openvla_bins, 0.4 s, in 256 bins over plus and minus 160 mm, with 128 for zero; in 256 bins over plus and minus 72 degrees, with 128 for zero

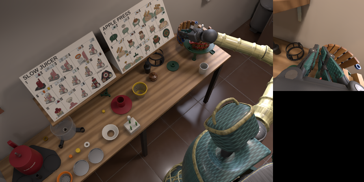R 316 -388 1712, -56 -25 79, 72 -63 31, 9. Base. Camera 2323, -5 -50 -87

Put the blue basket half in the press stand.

161 95 138 130 141 150 0 128 128 128
